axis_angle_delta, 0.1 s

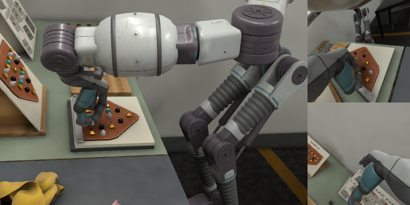R 773 -186 1200, 0 0 -100, 100 0 0, 119, tips 21 -14 152, 30 130 154, 6 130 155. L 735 381 818, 4 3 -100, 73 68 5, 0, tips 24 -42 134, 27 -69 136, 9 -56 79. Camera 1036 1355 1357, -40 -81 -42, -91 41 8

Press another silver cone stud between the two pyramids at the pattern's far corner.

right position: 0.0 0.0 0.0
left position: 0.1 -0.1 -0.6; gripper: 0.0; thumb: 0.1 -0.9 -0.4; index: 0.1 0.8 -0.4; middle: 0.0 0.0 0.0
